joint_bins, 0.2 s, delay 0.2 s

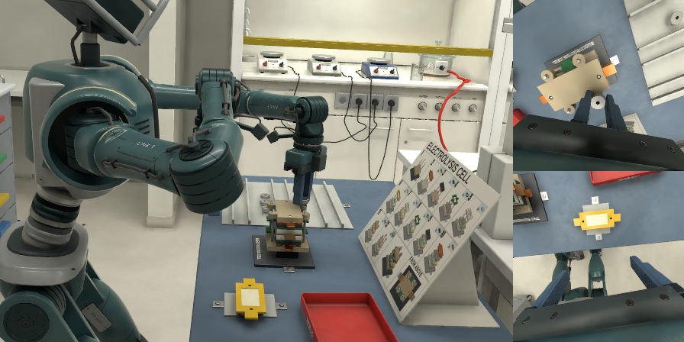R joints 94 61 -68 143 113 -103 86, 254 -201 217, -1 0 -100, 0 -100 0, 110. L joints 84 19 -81 83 -96 98 18, 494 59 125, -3 1 -100, 70 71 -1, 24. Torso joints 374. Base. Camera 128 -1344 619, 17 94 -29, 99 -16 5

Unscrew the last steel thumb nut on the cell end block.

128 128 128 128 128 128 128 255 124 127 134 128 124 132 212 1 128 128 128 128
